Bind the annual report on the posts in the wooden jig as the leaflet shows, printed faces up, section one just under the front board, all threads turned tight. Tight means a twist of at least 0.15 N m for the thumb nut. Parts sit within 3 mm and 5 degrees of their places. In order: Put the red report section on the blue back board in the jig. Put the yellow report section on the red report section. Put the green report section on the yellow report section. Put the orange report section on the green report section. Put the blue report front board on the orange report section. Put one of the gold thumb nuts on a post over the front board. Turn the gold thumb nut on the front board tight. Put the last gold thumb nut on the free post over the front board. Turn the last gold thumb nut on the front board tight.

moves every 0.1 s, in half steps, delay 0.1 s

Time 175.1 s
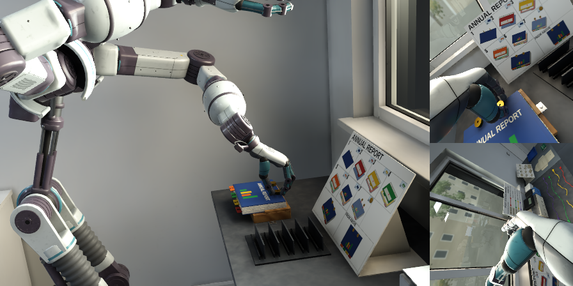C516 R532498550593501538534540415119t521486652i530630654m506630655e394515479 L536664650500600501400500505015t525456653i533423654m509419654e477568754

L502502506498520500500m499515494
L502502504t498473489
hold
Lt497474489i498509497
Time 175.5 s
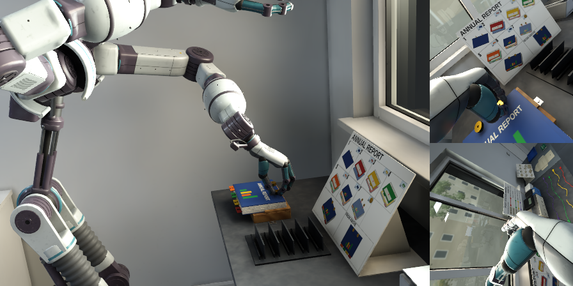C516 R532498550593501538534540415119t521486652i530630654m506630655e394515479 L536664650500600500402500518010t526453652i533427653m508419654e476566758

L504502506500500500500m500515494
L504502506500506500500
L504502506500514500500
L504502506500524500500
L504502506500530500500e499476512
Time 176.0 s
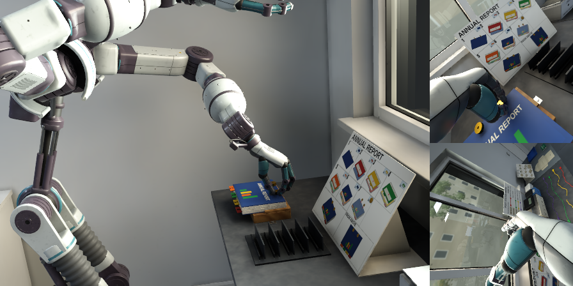C516 R532498550593501538534540415119t521486652i530630654m506630655e394515479 L536664650500600500402500522009t526453652i533428653m508420654e475565759

L504502506500526500500t495474489
L504502506500520500500
hold
hold
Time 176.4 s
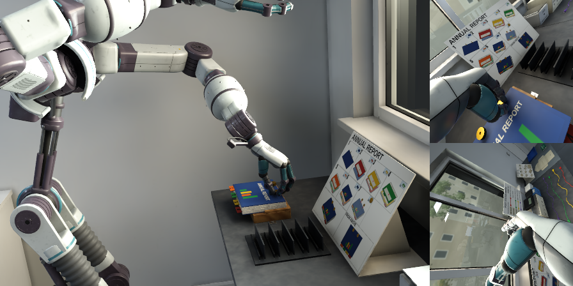C516 R532498550593501538534540415119t521486652i530630654m506630655e394515479 L536664651500600500409500541008t528452652i533428653m508421654e475561761

Lt493476489
hold
Lt496482493i499506498m500510496
L504498504t498494498i500502499m500504499
L504496504t500501500i500499500m500499500
L504496504
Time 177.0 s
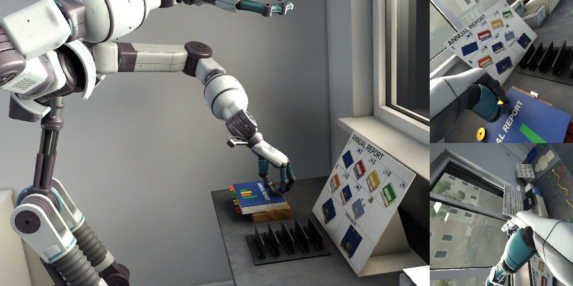C516 R532498550593501538534540415119t521486652i530630654m506630655e394515479 L536664651500600500409500542009t529453652i533427653m507420654e475561761

L504494502t499500500i500499500m500499500
L502494502t499500500m500499500
L502492504t498502500i500497500m500497500
L502488502t496509500i500492500m500493500
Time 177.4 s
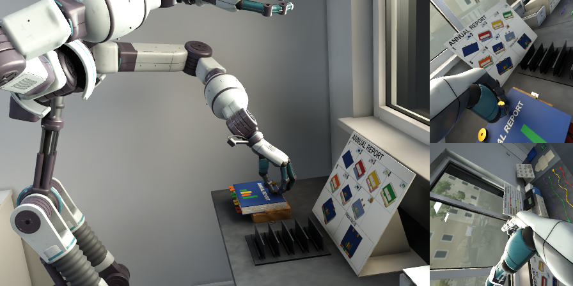C516 R532498550593501538534540415119t521486652i530630654m506630655e394515479 L536663651500600500409500542013t529455653i533425653m507419654e475560761

L500486502t494518500i500485501m501490500
L500490500t495518500i500484501m501488500
L500494500t496514501m501490501
Lm501495501
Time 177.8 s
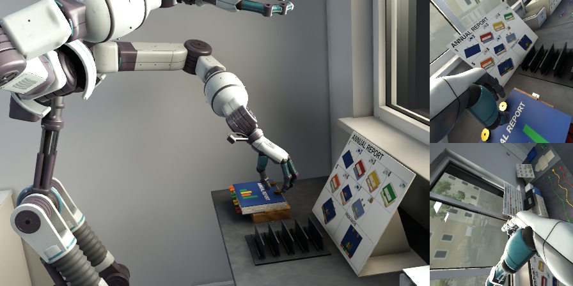C516 R532498550593501538534540415119t521486652i530630654m506630655e394515479 L536660651500600500409500542044t523473653i533409654m508407654e475559762

hold
Lm500501500
Lm500502500
Lt500501500i500499501m500501500
L500494500t500505500i500495501m500497500
L500486496t500507500i500493500m500494500
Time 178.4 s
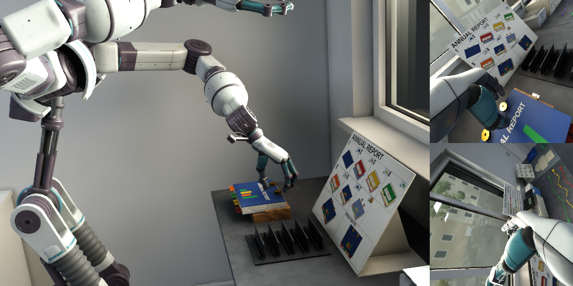C516 R532498550593501538534540415119t521486652i530630654m506630655e394515479 L536660651500600500409500542052t522478654i533406655m509405655e475558762

L497468488e506476496
L491452476e510466491
L484434459e513462483
L477424445e519460473
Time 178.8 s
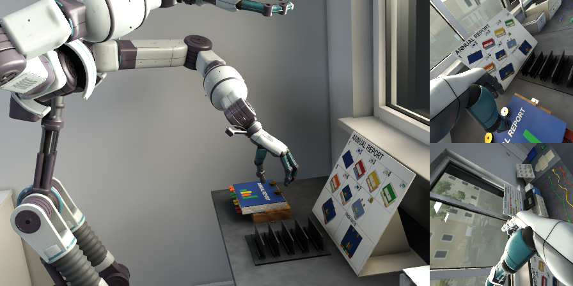C516 R532498551593501538534540415119t521486652i530630654m506630655e394515479 L535652648500600499409500542064t522484654i533399654m509399655e476554761

L470416436e522454467
L464418430e524456461
L456418428500500498500e522460461
L450422431500500496500e520464459
